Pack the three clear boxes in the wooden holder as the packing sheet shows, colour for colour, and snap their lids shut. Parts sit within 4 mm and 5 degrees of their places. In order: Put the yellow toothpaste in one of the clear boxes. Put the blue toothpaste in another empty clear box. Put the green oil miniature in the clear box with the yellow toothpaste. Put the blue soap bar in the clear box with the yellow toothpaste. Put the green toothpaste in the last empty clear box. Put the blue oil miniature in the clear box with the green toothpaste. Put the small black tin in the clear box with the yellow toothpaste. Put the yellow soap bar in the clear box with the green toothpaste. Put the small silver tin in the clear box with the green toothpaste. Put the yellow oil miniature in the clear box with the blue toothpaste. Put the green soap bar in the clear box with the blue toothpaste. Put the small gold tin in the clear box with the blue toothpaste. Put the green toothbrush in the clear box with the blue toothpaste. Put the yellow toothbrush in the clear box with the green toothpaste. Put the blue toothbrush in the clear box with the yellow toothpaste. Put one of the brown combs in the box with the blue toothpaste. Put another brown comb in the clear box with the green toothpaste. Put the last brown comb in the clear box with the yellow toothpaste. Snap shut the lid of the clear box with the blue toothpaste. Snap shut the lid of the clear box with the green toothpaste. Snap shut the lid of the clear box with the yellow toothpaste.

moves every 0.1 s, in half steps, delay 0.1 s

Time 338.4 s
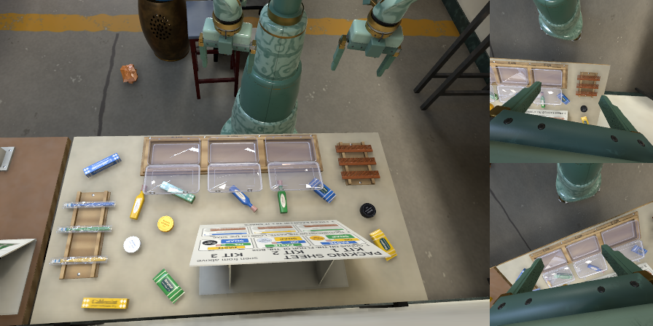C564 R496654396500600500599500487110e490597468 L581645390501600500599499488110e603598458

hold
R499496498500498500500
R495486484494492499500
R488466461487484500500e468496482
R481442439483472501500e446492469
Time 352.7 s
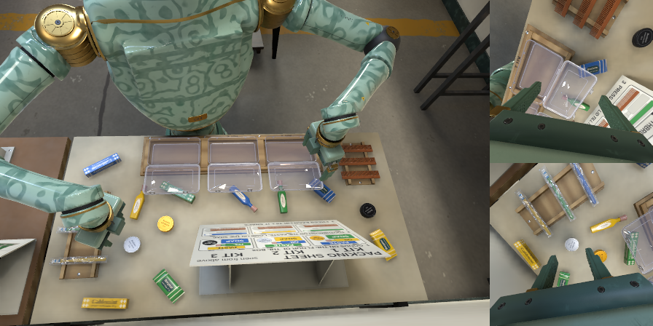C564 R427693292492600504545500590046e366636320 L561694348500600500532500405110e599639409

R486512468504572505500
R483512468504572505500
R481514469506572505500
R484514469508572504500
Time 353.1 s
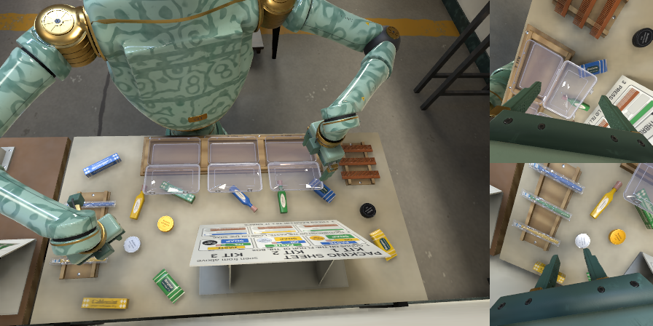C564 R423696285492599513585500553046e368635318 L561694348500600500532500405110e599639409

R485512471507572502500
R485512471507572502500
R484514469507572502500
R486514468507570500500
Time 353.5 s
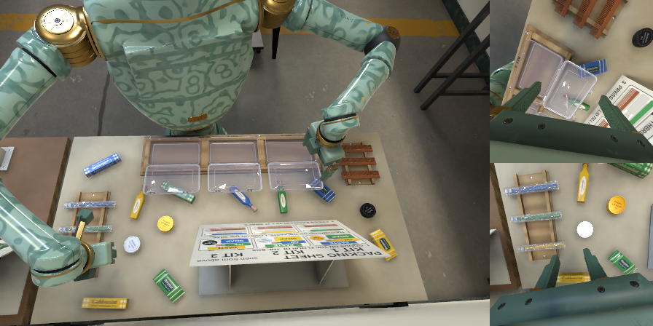C564 R420699278499598521600501502046e370635317 L561694348500600500532500405110e599639409

R488514469506572498500
R488514469506572498500
R487512467508572497500
R486512465506572495500
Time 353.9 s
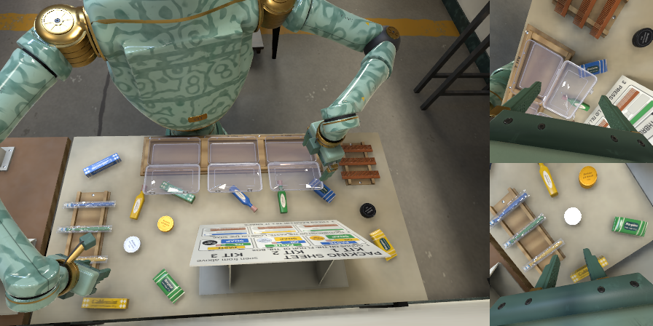C564 R418701272511597523590501457046e370635317 L561694348500600500532500405110e599639409

R488514464506572495500
R488514464505572494500
R488512464502572493500
R486512463502572493500
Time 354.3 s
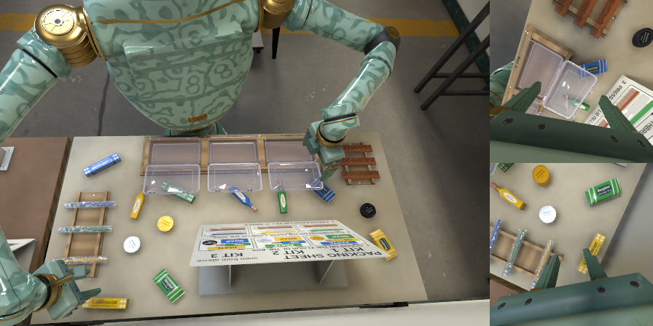C564 R414705263528595516549501413046e369637318 L561694348500600500532500405110e599639409

R488512461502570493500
R488510464501564494500
R488508471499554496500
R492506483499534496500
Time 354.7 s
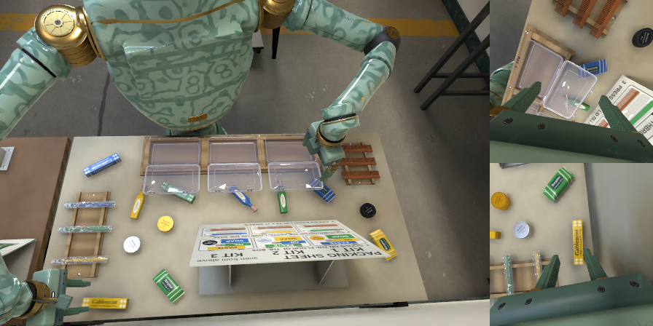C564 R412707255536593502504501400046e367638320 L561694348500600500532500405110e599639409

R497502492498516497500
R499500496499506498500
R500500500
hold
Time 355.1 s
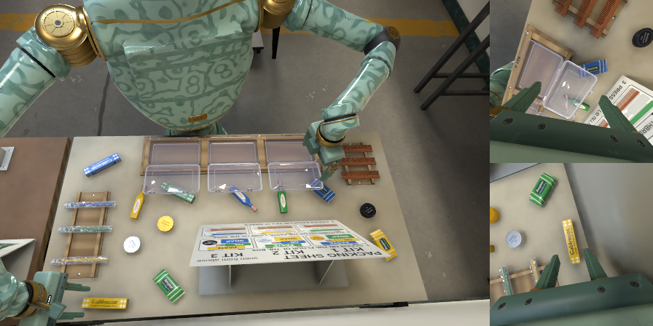C564 R411708254538593499496501400046e366638320 L561694348500600500532500405110e599639409

hold
hold
R498524501
R497550500
R499562498
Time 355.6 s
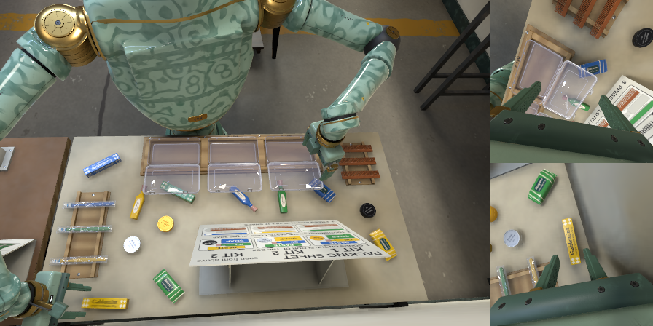C564 R411713254538593499497501400046e367641320 L561694348500600500532500405110e599639409

R499560498
R500544500
R500524500
R500510500
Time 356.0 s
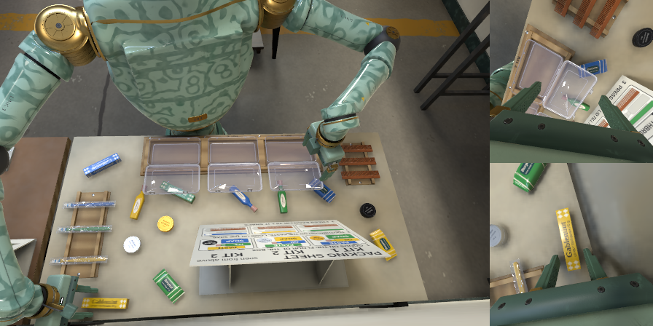C564 R411723254538593499497501400046e371646319 L561694348500600500532500405110e599639409

hold
hold
R498500501500500500467
hold
hold
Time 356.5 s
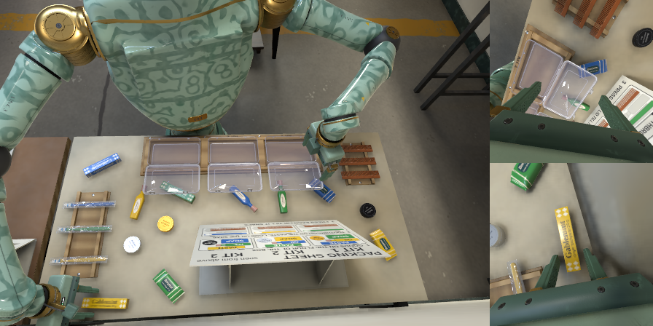C564 R411723254538593499497500400024e371646319 L561694348500600500532500405110e599639409

hold
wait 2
R500476500
R501456504498496501500
R503458518498470504500
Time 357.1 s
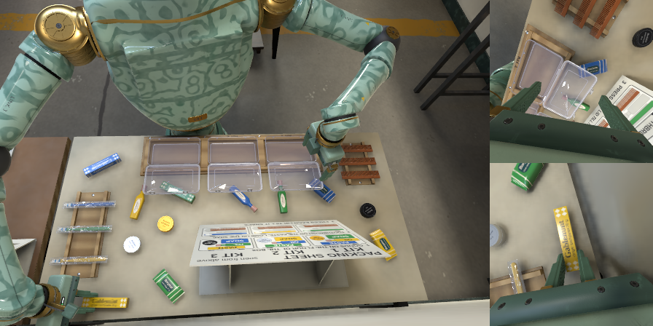C564 R411720254537593499497500400023e369644320 L561694347500600500532500405110e599639409

R507474532499444506500
R512480539500430507500
R510482540499426508500
R509482538498426507500e511486491
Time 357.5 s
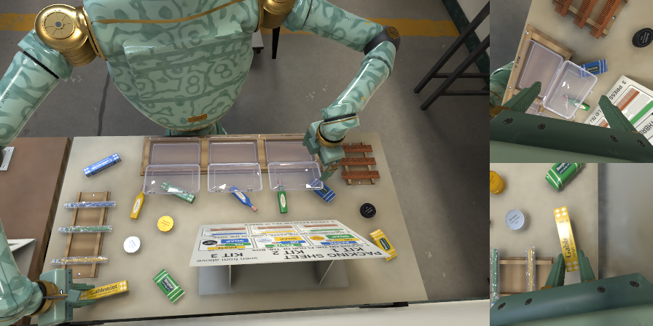C564 R412715260531594512536500407023e370642318 L561694348500600500532500405110e599639409

R509482538496426505500
R509482538495426506500
R508484537495428506500
R507482535494428505500
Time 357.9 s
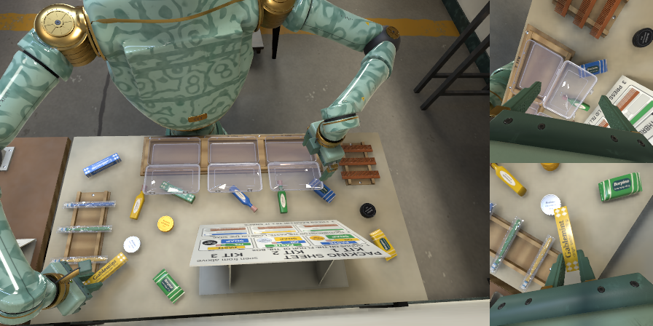C564 R414711268517596522579500439023e371639317 L561694348500600500532500405110e599639409

R507482535494428502500
R508482534494428502500
R507482532491428502500
R509482531493428500500
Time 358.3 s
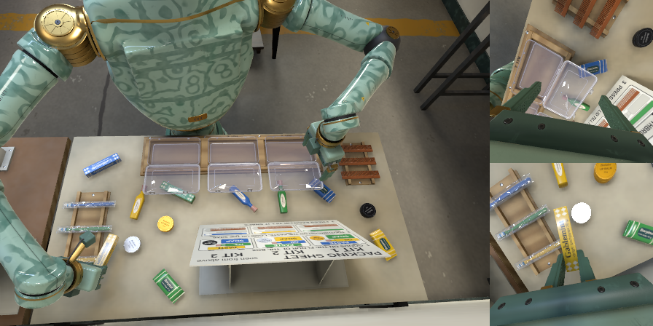C564 R416707275503598522599500489023e369638318 L561694348500600500532500405110e599639409

R510482533494428499500
R512482531493430498500
R512482531493430498500
R510482533493428498500
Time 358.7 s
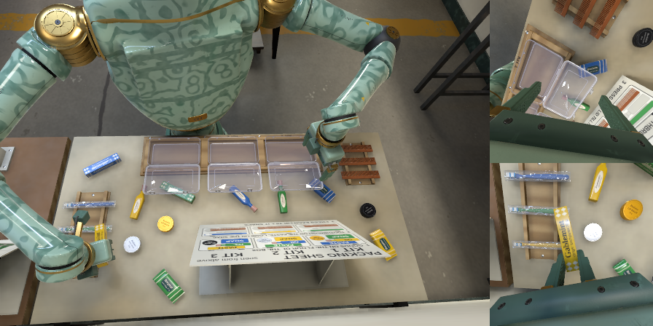C564 R418704282494599515591500541023e366638320 L561694348500600500532500405110e599639409

R512482531494428495500
R512482531495430494500
R512482531496430495500
R512482531498430494500
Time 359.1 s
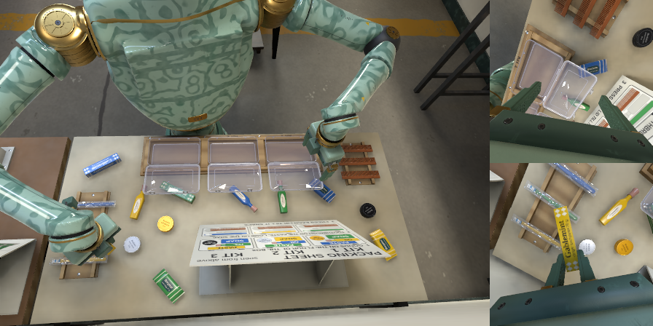C564 R421700289492599506557500582023e363638322 L561694348500600500532500405110e599639409

R514482532497428492500
R513484533498428491500
R510482533500430493500
R505484536502428493500
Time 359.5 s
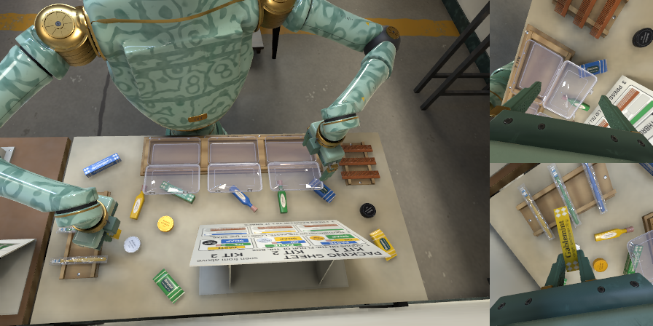C564 R424696295496600500508500600023e360638325 L561694348500600500532500405110e599639409

R501486534502432493500
R500490523501458494500
hold
R500500500500498500500
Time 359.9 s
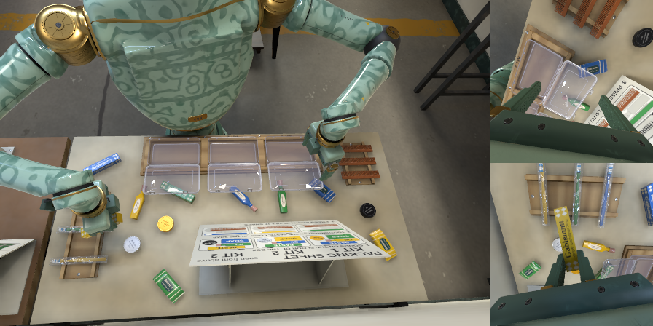C564 R424694301500600500469500595023e357637327 L561694348500600500532500405110e599639409

hold
hold
hold
B494502495
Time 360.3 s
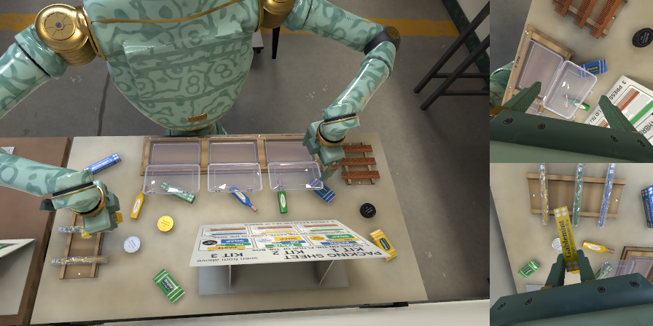C564 R424694301500600500469500595023e357637327 L561694348500600500532500405110e599639409

B484507486
B472513476
B463517468
B456521462
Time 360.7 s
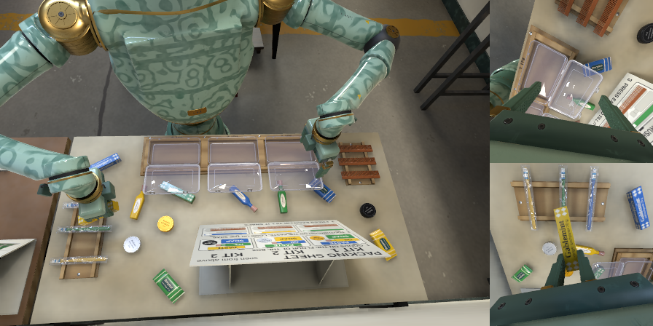C564 R418694315500600500475500597023e353637346 L557694353500600500526500403110e599639412

B450524457
B449525455
B450524456
B453522460
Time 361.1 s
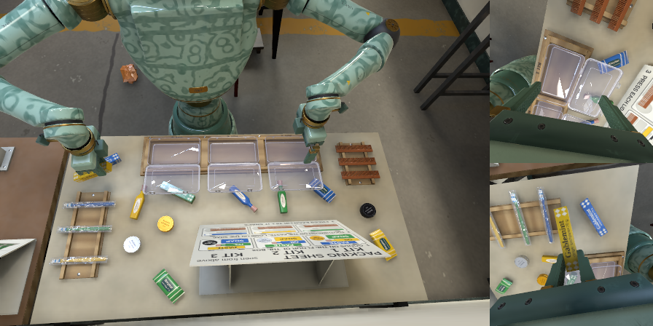C564 R409694345500600500488500599023e348637384 L552694365500600500513500401110e601639417

B460518466
B468515473
B479509482
B491504492
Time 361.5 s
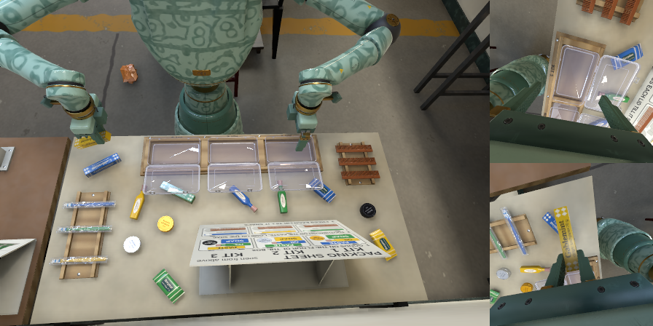C564 R405694365500600500496500600023e347637408 L549694373500600500505500400110e602639421

hold
hold
hold
hold
